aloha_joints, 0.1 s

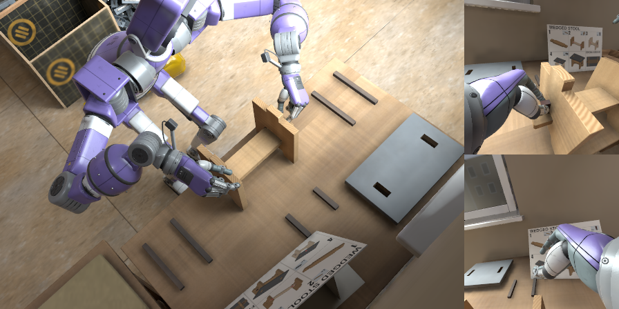R joints 117 70 -47 121 -117 64 -91, 584 -215 290, 49 59 -64, 87 -43 26, 19, tips 15 23 124, 15 71 125, 6 43 74, -10 40 66. L joints 105 55 -54 119 78 -60 61, 534 73 129, -9 -59 -80, -98 19 -3, 0, tips 17 -37 124, 18 -57 125, 7 -45 63, -10 -43 56. Torso joints 244. Base. Camera 965 -508 1332, -36 29 -89, 79 61 -12
[1.834, 0.966, -0.949, 2.074, 1.353, -1.046, 1.058, 0.00, 0.017, -0.037, 0.124, 0.018, -0.057, 0.125, 0.007, -0.045, 0.063, -0.010, -0.043, 0.056, 2.043, 1.214, -0.827, 2.107, -2.050, 1.119, -1.588, 0.19, 0.015, 0.023, 0.124, 0.015, 0.071, 0.125, 0.006, 0.043, 0.074, -0.010, 0.040, 0.066, 0.244, 0.000, 0.000, 0.000]

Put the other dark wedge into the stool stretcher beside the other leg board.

[1.826, 0.967, -0.950, 2.076, 1.345, -1.040, 1.058, 0.00, 0.019, -0.059, 0.115, 0.020, -0.036, 0.116, 0.007, -0.045, 0.063, -0.010, -0.043, 0.056, 2.043, 1.214, -0.827, 2.107, -2.050, 1.118, -1.589, 0.20, 0.015, 0.024, 0.124, 0.015, 0.070, 0.125, 0.006, 0.044, 0.074, -0.010, 0.040, 0.066, 0.244, 0.000, 0.000, 0.000]
